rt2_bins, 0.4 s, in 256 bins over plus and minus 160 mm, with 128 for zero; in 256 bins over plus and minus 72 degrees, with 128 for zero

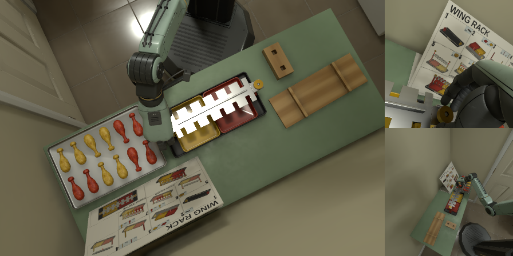R 639 74 1014, 0 -1 -100, 92 39 -1, 30, tips 19 32 149, 31 81 150, 8 81 150, -13 49 78. Base. Camera 720 199 2028, -11 -5 -99, -31 95 -1

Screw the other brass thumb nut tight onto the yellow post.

0 129 127 128 129 128 184 188 128 128 128 128 128 128 128 128 128 128 127 129 128 128 128
